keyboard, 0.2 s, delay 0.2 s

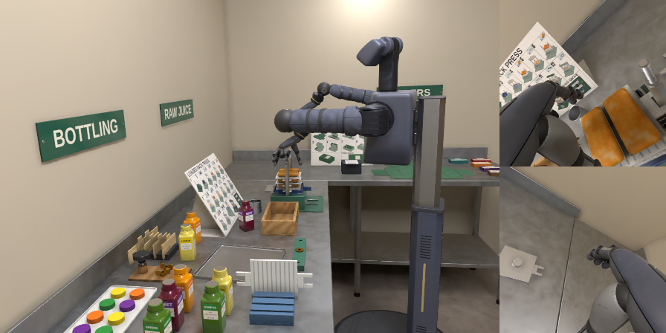R 297 247 2174, 0 100 0, -90 0 44, 96, tips 15 -24 116, 21 118 117, 4 119 118, -12 119 114, -28 115 94. L 164 383 1831, -1 100 -7, 98 0 -18, 96, tips 15 12 123, 24 -106 124, 6 -107 125, -10 -40 68, -22 -39 61. Base. Camera 1414, -1 21 98, 100 5 0

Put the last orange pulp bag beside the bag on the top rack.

L> a15 r2 s45 x29 thumb 0 -11 1 index 0 8 0 middle 0 7 0 B 0 0 -0.1
